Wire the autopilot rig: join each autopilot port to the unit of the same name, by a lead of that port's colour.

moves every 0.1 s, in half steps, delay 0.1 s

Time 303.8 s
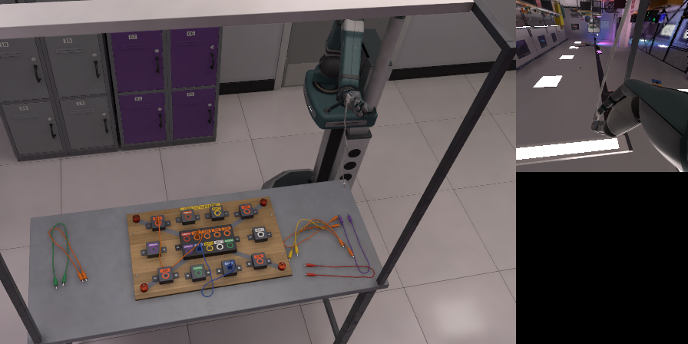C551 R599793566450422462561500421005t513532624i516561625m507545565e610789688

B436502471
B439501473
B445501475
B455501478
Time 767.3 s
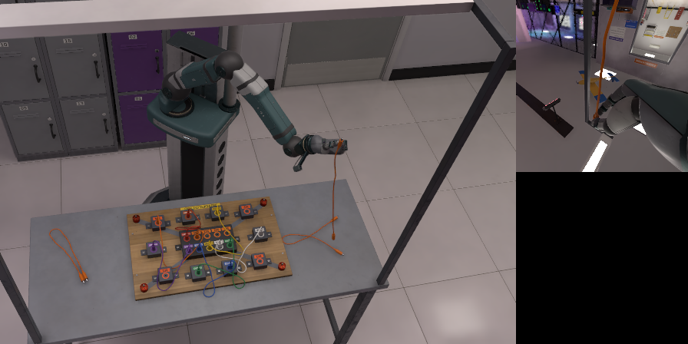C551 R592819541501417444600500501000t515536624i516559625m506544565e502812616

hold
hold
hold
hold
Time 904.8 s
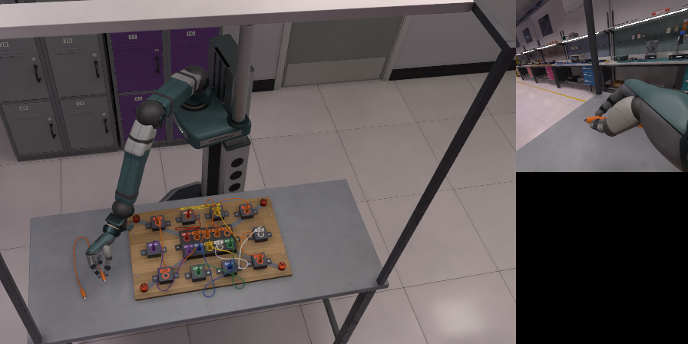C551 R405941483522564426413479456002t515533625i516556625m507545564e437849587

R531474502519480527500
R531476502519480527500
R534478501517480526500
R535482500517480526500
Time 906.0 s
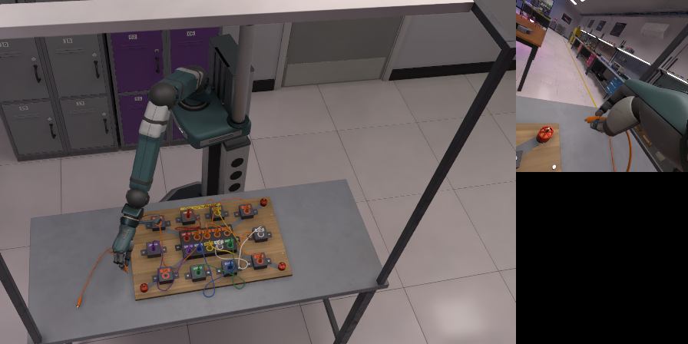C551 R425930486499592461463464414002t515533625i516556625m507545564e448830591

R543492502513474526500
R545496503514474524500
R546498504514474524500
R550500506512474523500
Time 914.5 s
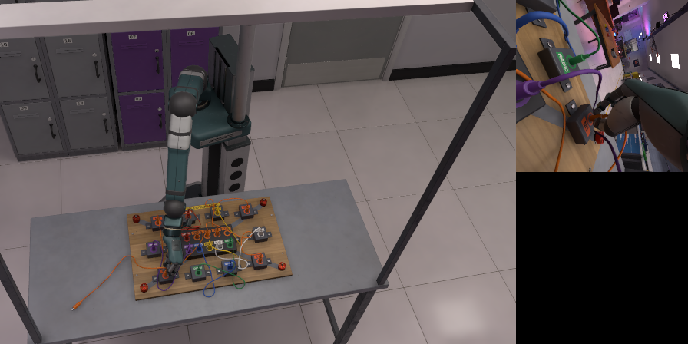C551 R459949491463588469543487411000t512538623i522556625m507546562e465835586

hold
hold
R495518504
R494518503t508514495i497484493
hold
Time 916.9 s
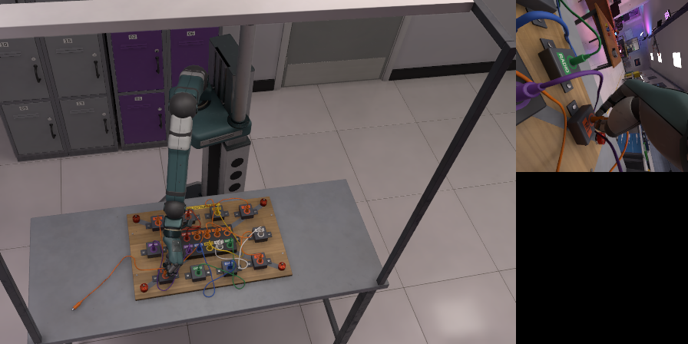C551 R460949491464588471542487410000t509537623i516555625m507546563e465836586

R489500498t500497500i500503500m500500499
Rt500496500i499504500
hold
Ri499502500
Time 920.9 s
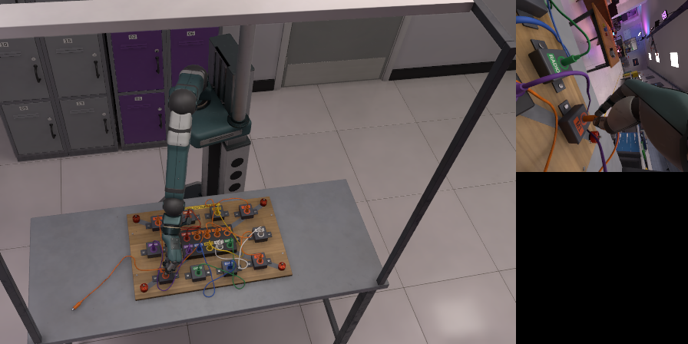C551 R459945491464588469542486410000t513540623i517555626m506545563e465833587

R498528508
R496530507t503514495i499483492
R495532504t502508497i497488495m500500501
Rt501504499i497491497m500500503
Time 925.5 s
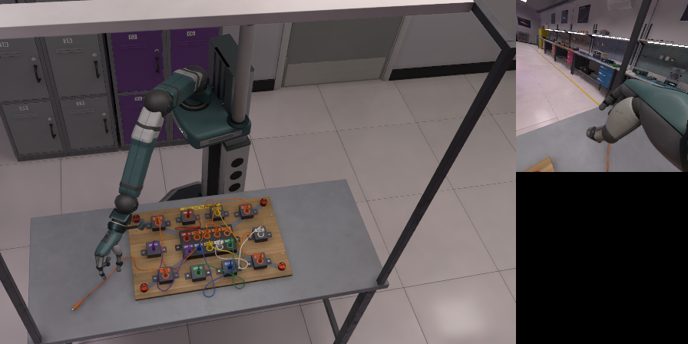C551 R414929477518582445429472435026t515518625i515576625m507544574e443837589

R449508489485522475500
R450512487485522475500
R450516487485522475500
R450520487483522474500
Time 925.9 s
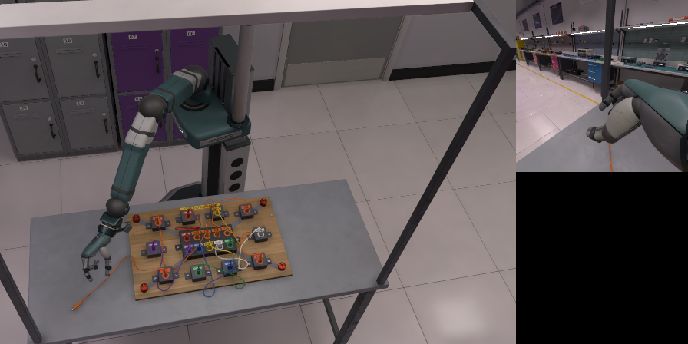C551 R404930474523571434415481450026t515518625i515576625m507544574e439844588

R451522488482520476500
R453526489482520476500
R455526490484518477500
R465520493488514481500
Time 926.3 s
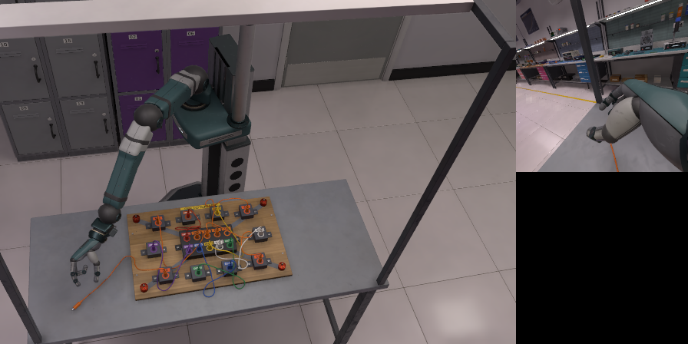C551 R394934470525558422407493465026t515518625i515576625m507544574e435854586

R477512496493508489500
R487504499496504495500
hold
hold
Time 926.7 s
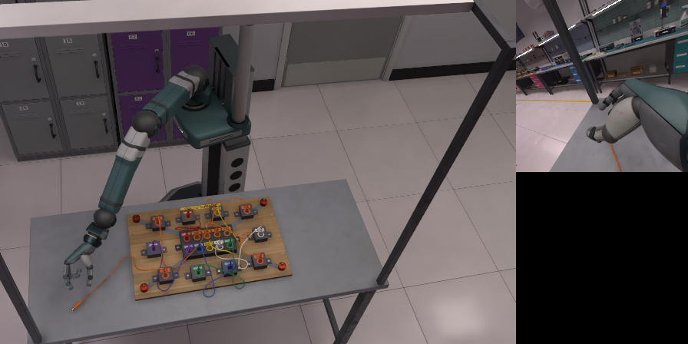C551 R389937469524550417404500472026t515518625i515576625m507544574e433860586

hold
R500500500
R500510500e500510500
R500526500e500526500
R500542500e500540500
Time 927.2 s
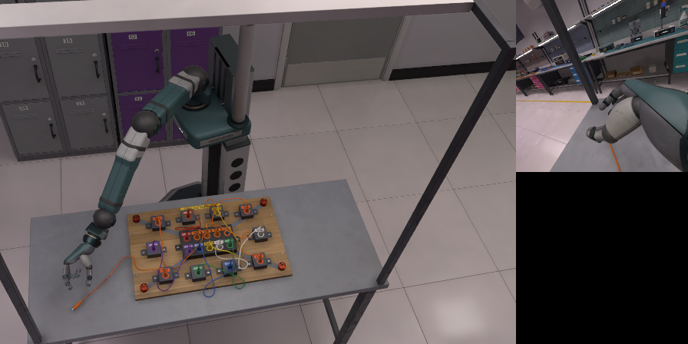C551 R389938469524550417404500472026t515518625i515576625m507544574e433861586

R500550500e500548500
R500548500e500548500
R499544502e500546500
R500540500e500542500
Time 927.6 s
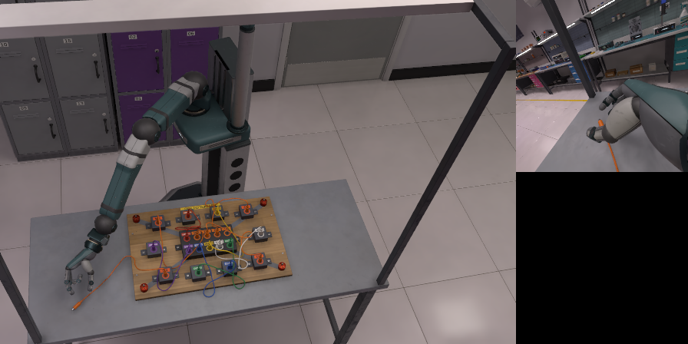C551 R389948469524550417404500472026t515518625i515576625m507544574e433871586

R500534500e500536500
R500520500e502522501
hold
hold
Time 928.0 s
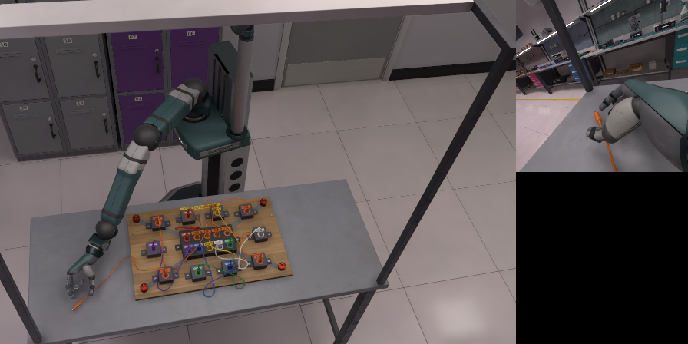C551 R389955469524550417404500472026t515518625i515576625m507544574e433878586

hold
hold
R496514495
R494526490
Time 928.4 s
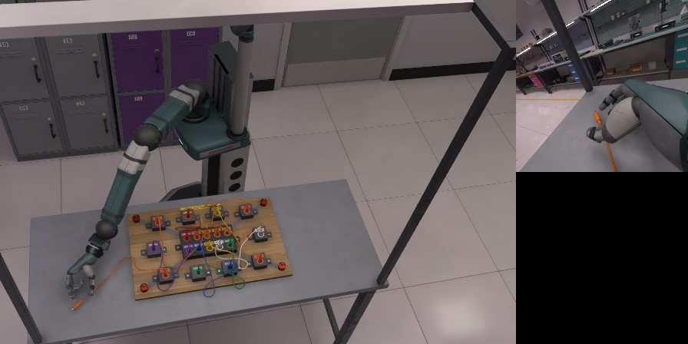C551 R389955469524550417404500472026t515518625i515576625m507544574e433878586

R495530488
R501524491
R509516493
R515512490500498500500
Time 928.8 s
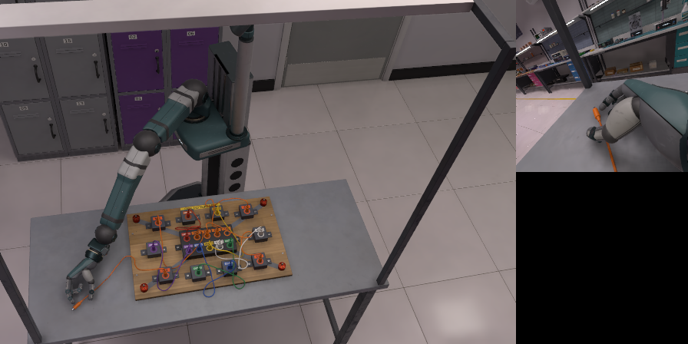C551 R388960467524550417404500472026t515518625i515576625m507544574e433885585

R521506484500496500500
R526504483500496500500
R528502484500496500500
R528502484500496500500
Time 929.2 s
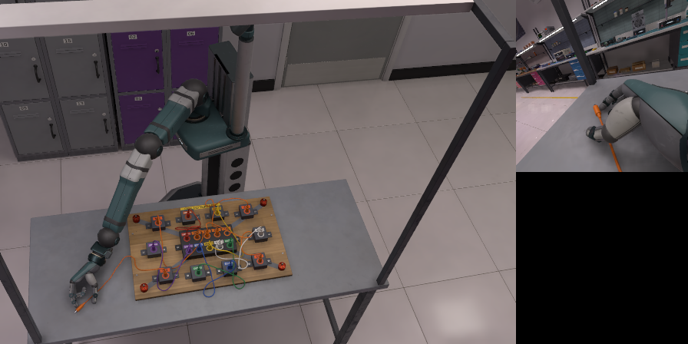C551 R392961464526550417405500470026t516519625i515576625m507544574e435888584

R530502485500496500500
R530502488500496500500i499499500
R531502490500496500500
R528502491500496500500t498499500
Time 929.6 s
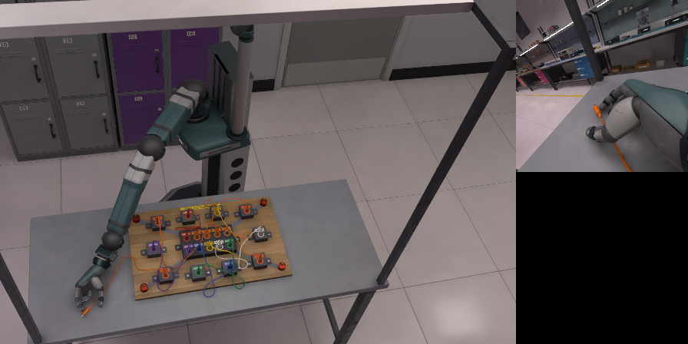C551 R398961461529550418406500467026t516519625i515576625m507544574e437889583

R519502495
hold
hold
Ri500498500
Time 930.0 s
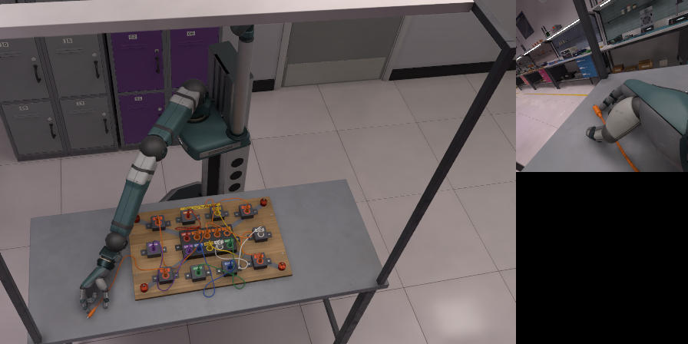C551 R402961460530550419406500465026t515519625i515576626m507544574e438889583

R501502498t499505500i500494500
R498504496498500499500
R494504494497502498500t500505500i500494500
R491504492495502497500t499505500i500495500
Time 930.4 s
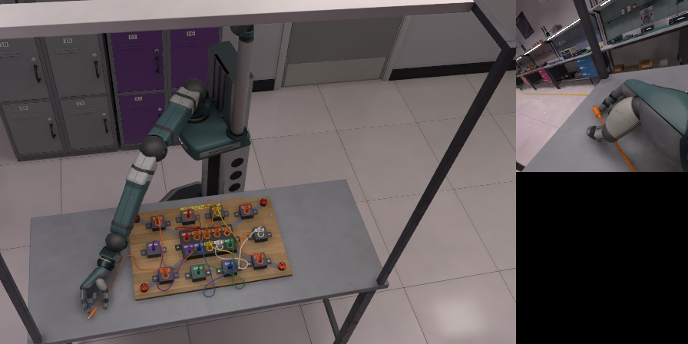C551 R402961459530549418406500465022t516521625i515572626m507544574e438889583

R491504492492502498500t499502499
R491502492492502498500t500507498i501493498m500500498
R488502493492502498500t500512497i501489497m500500497
R488502493492504498500t500512498i501489497m500500497
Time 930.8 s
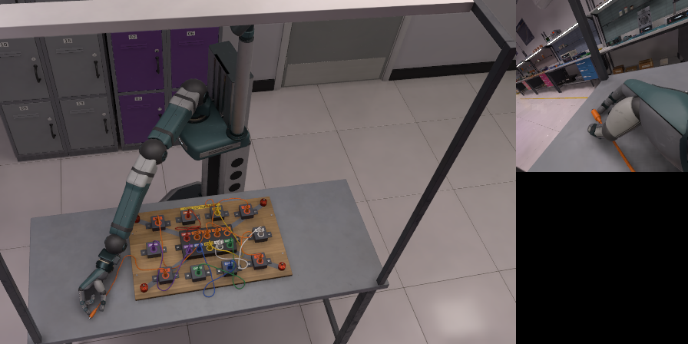C551 R401961458530545416406500467014t516525624i516566625m507544574e438894583

R490500494492502498500t500507499i501495499m500500497
R491502495495502497500t500499501i500501501m500500497
R493504496497502498500t499497501i499503501m500500497
R497504498t499498501i499501501m500500497
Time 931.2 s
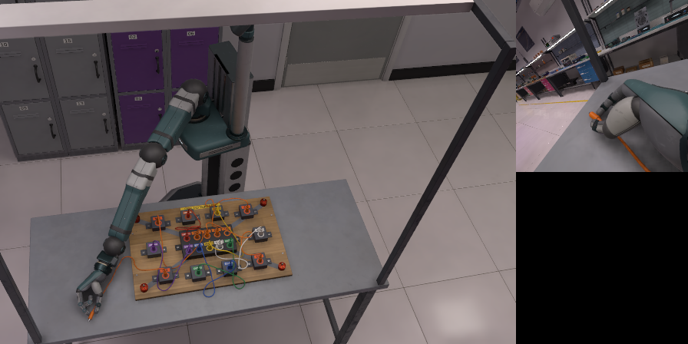C551 R399961456529540413405500469003t516533623i517559624m507544570e438899583

R499506497t499500500
Rt498494501i499508501m499500503
R500506500500500500500t498493501i499510501
Rt498492501i499511501
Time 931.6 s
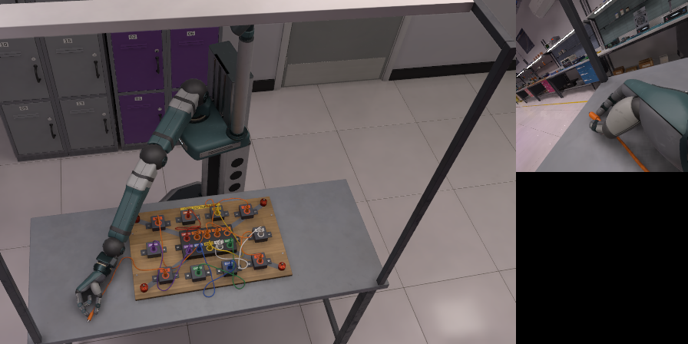C551 R398962456529539412405500469005t517532624i516560624m507544568e438902584

Ri499509501m500500502
R500500500500500500500t497495501m500500502
Ri498505501m500500502
Rm500500502
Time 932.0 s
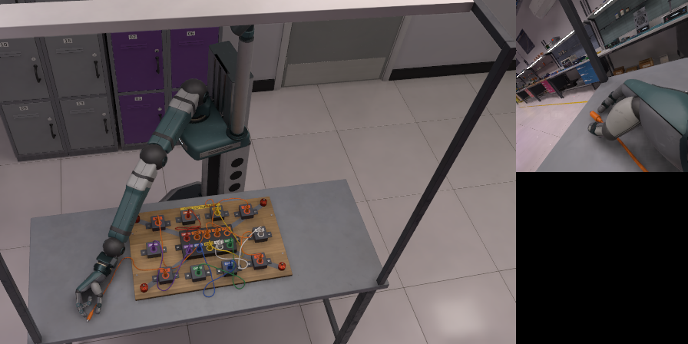C551 R398961456529539412405500469016t516525624i516569625m506544572e438902584

R500502500t497499500i499501501m500500502
Ri499500500
hold
R499500497508498502500t498500499
R499496495516496505500i500499500
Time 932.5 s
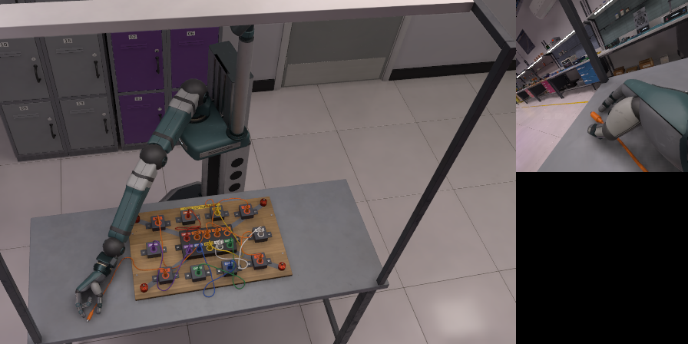C551 R398961455529539412405500469019t515523625i515571626m506543574e438902584

R496496491518496506500
R497498489514496504500t499502500i501496500
R497502494510498503500t501503500i501495499
R498506496t501508499i501491498m500500498
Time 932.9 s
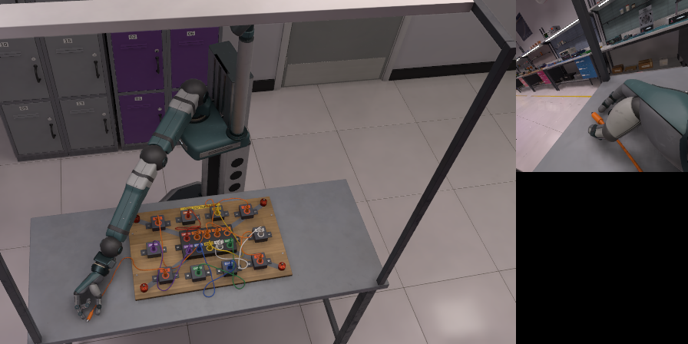C551 R398961454530549418406500466017t515524624i515569626m506543574e438903584

R498508499t501512497i502487496m500500497
R499510502t500512497i501489497m500500497
Rm500500497
R499508502m500500497
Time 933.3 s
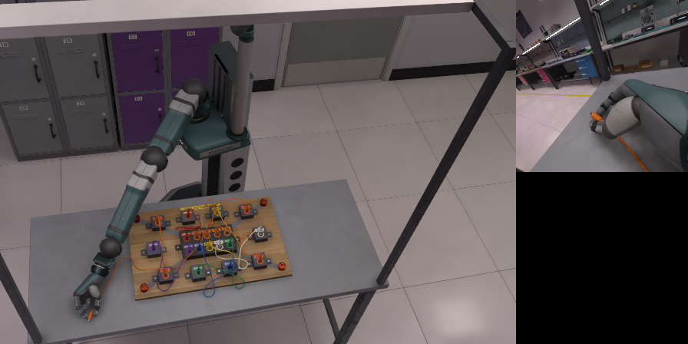C551 R398962453530550419406500466004t517533623i517559623m506543571e438906584

Ri500495499m500500497
Rm500500497
Rt499506499i501494499m500500497
Rm500500497
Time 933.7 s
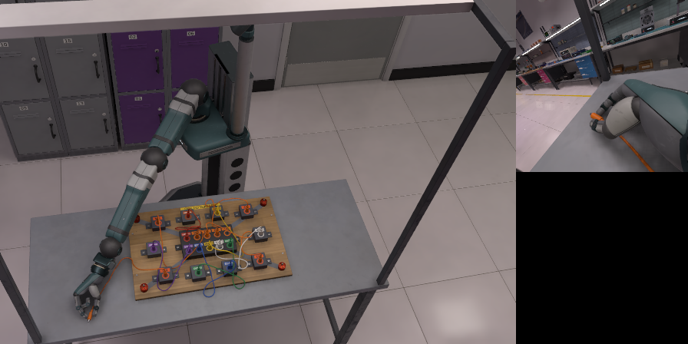C551 R398962453529550418406500466003t517533623i516558624m506544568e438907584

Rt499507498i501494498m500500497
hold
Rt498508498i500493498m500501498
hold
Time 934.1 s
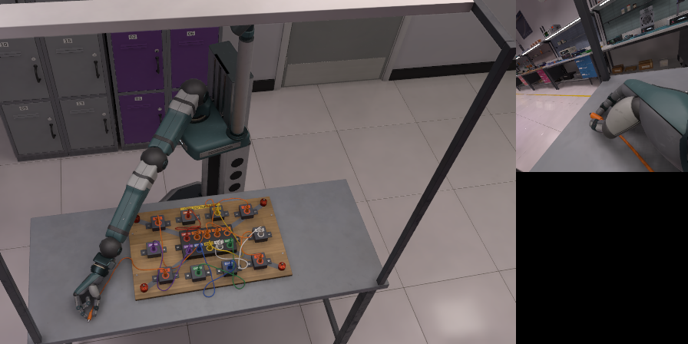C551 R398962454529550418406500466002t518533623i517558624m506544564e438907584

R503506502
R510504506500500500500
R521504512497500498500
R532502521495498497500i501491497
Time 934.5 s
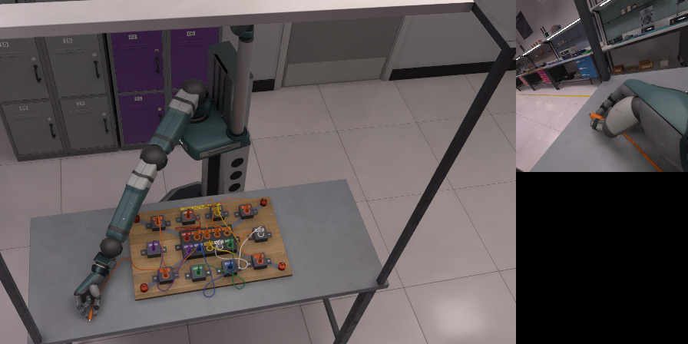C551 R399961454530549418406500466002t517535623i516559624m506545563e438904584

R540502526493498496500
R544502528493498496500
R542504527492498498500
R541504524492498498500
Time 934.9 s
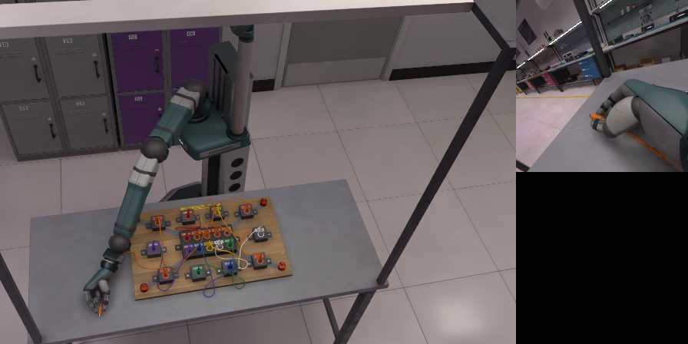C551 R406961459531544416406500465001t516535623i516559624m506545563e440890582

R536506521493498496500
R529508517495498497500
R520508509
R511508504
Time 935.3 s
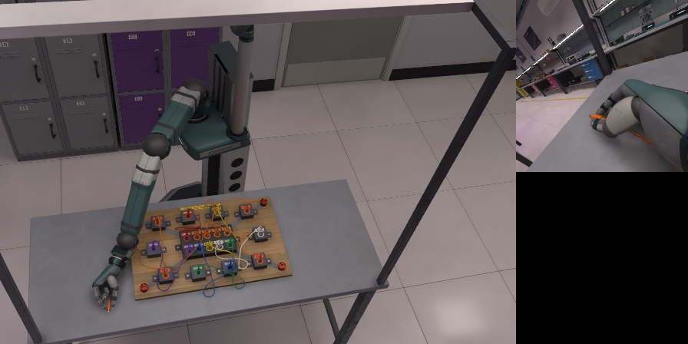C551 R412962463533539414407500464001t516535623i516559624m506545563e442885582

hold
hold
R518506506501498498500
R529504510501496498500
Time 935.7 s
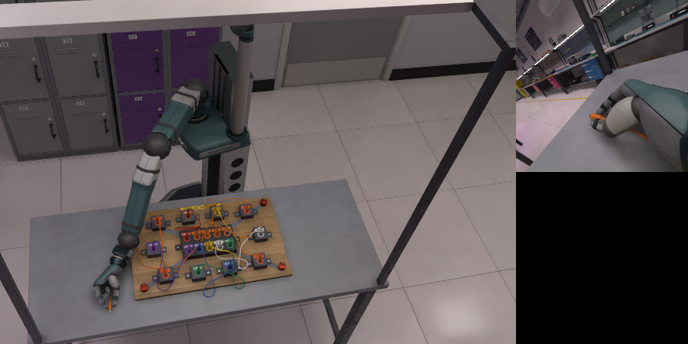C551 R413962464533539414407500464001t516535623i516559624m506545563e442884582

R533506510
R529508510500496500500
R519508507
Rt500505499
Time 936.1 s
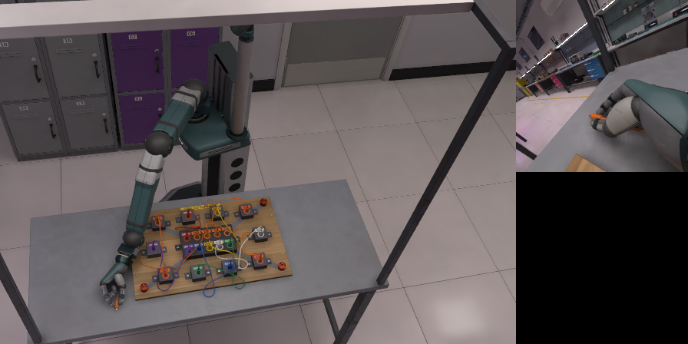C551 R419962466535539415408500462001t516536623i516559624m506545563e444881581

hold
hold
Rt500503499i500495498
Rt500500499i500500501
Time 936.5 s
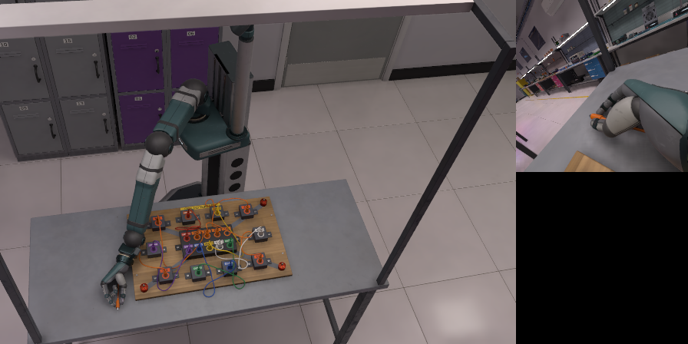C551 R419962466535539415408500461001t517535623i516559624m506545563e444881581

Rt500500499i501500500
Rt500501500i500499500
Rt500501500i500499499
hold
hold
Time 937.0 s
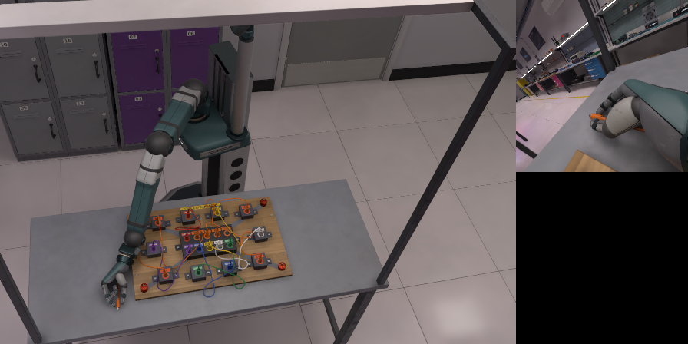C551 R419962466536539415408500461003t517535623i517560625m506545563e444881581

R502508501i499499500
R499508502t498499501i499500500m500499511
Rt499503500i500495499m500499508
Rt499508498i500491497m500500503
Rt499506498i500493498m500500497
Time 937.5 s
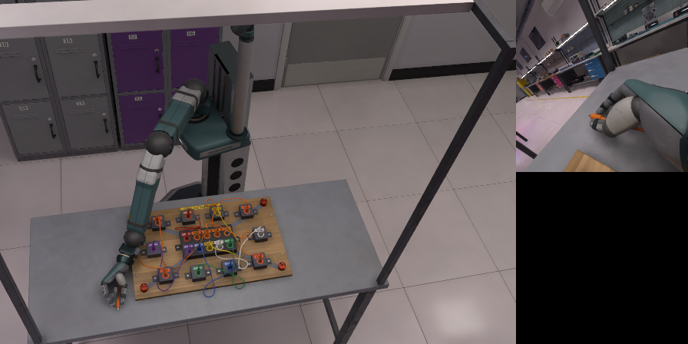C551 R419962466535538415408500461002t517535623i517560625m506543571e444881581

Rt499504499i500495499
R501508503m500500497
Rt499507498i501492498m500500497
Rt499508498i501492497m500500497
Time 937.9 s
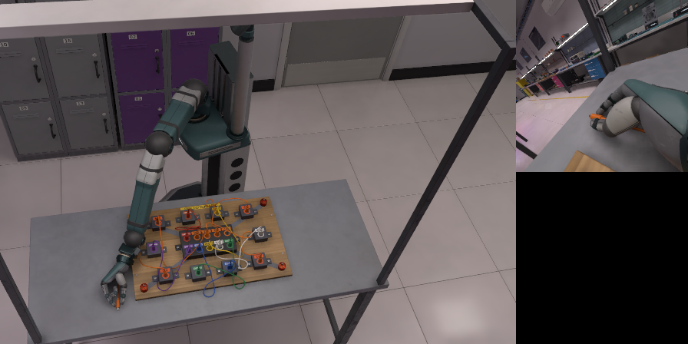C551 R419962466535538415408500461001t517535623i516559625m507544567e444881581

Rt499509498i501491497m500500497
Rm500501498
hold
hold
R503480502504498505500
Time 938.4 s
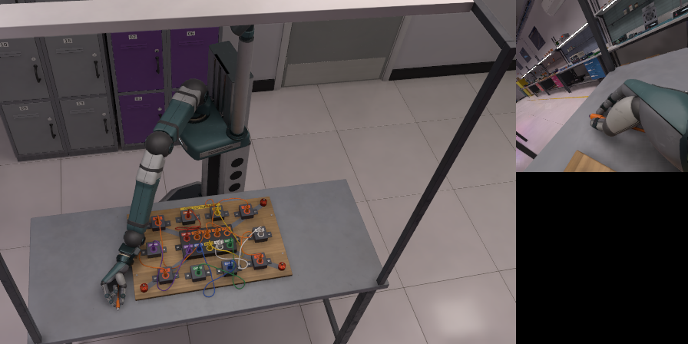C551 R419962466535538415408500462001t517536624i516559625m507544563e444881581

R505450503508496510500
R508416502512492519500
R511404504517488526500t501504499i500495499m500501499
R514404504520484530500t501503499i500496499m500500501
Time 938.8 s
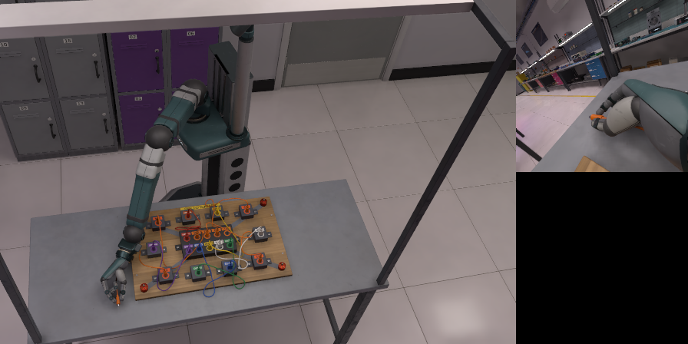C551 R420953467535546418409495459000t515536624i516559625m507544563e445871583

R519416504521484531500
R522428506520482530500m500499502
R525438508520482530500m500500502
R527448509520480530500
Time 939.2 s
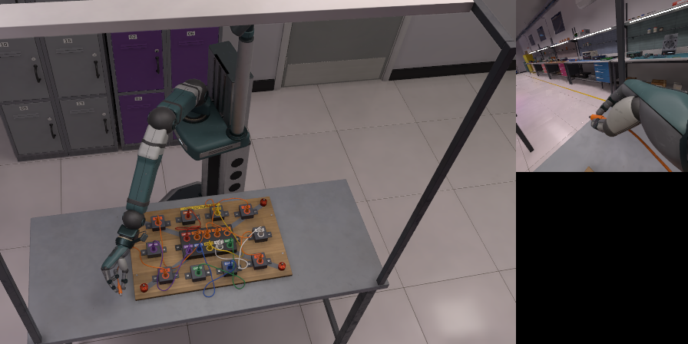C551 R423936468532564430417482447001t515536624i516559625m507544564e447854588

R529454510518480529500
R531460511517480526500
R533462510517478526500
R533462510518478529500
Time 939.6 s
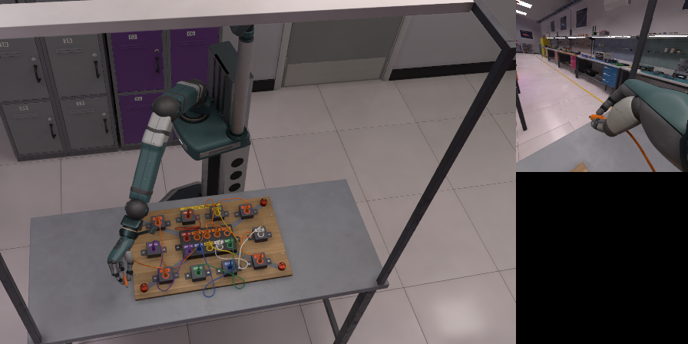C551 R429927471526578443430474433001t515536624i516559625m507544566e451845592

R533464510516476528500
R533464510517476526500
R532464509517476526500
R532464509515476525500
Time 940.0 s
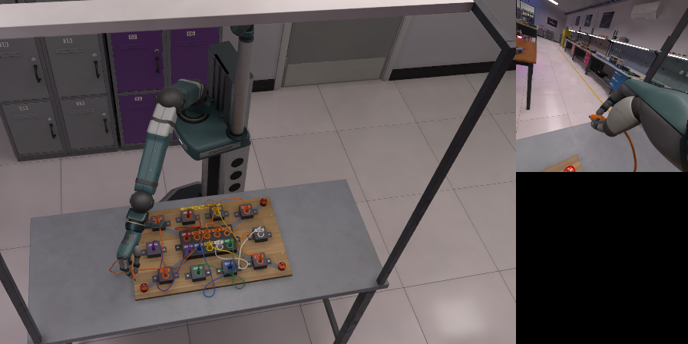C551 R435919474517589457448471419001t515535624i516559625m507544566e454839596

R535466511515474525500
R538468511514474527500t502504499
R537472512513474526500
R539476516514474524500
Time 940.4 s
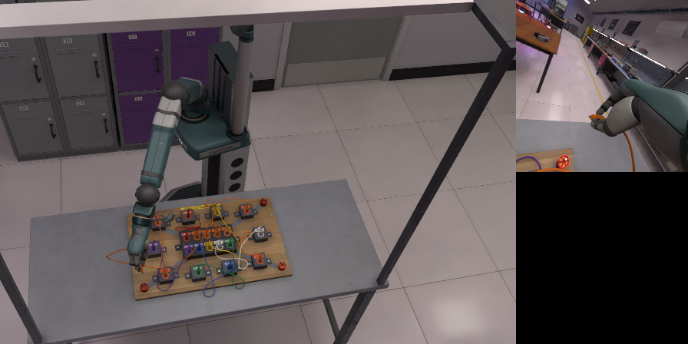C551 R442913477505595469470472409001t515535624i516559625m507544566e457834599

R542482520514472524500
R544486524514472524500
R549490527512472523500
R550494529512470523500
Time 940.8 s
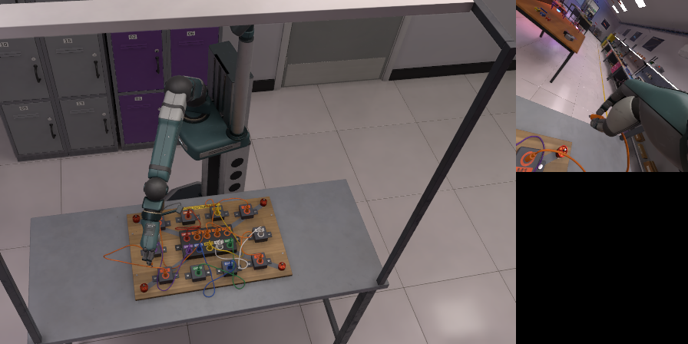C551 R449909481493597478494478403001t516535624i516559625m507544566e461830602

R553500533512470523500
R553500533510470522500
R553502533511470520500
R553502533511470520500
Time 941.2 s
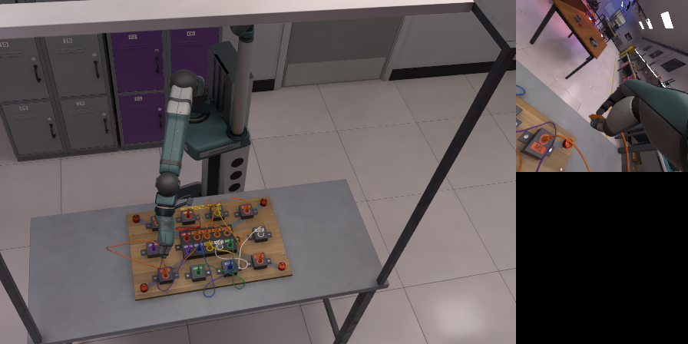C551 R459908488481597483518486403001t516535624i516559625m507544566e465827606

R553502533508468521500
R551502535508468521500
R553502536509468519500
R551502535509468519500
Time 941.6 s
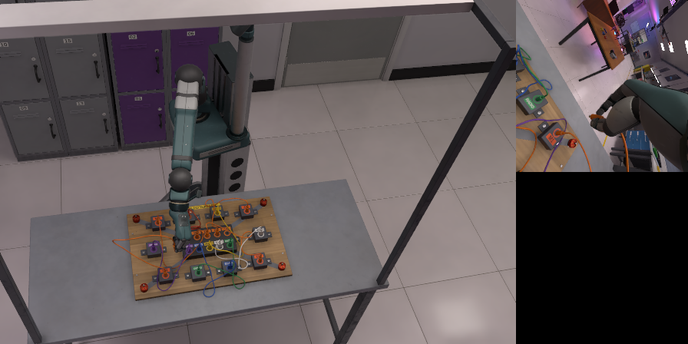C551 R470909495470594483541497409001t516535624i516559625m507544566e469823609

R551504535508468518500
R550502534508468518500
R545502533506470517500
R534502525505476512500
